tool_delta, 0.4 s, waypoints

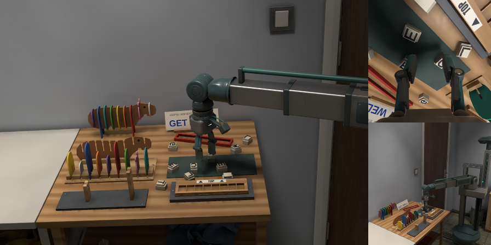R 9 822 1407, 1 100 0, -72 0 -69, 44. Camera 891, -3 45 89, 100 7 0

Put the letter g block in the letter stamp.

R356480498499499579500
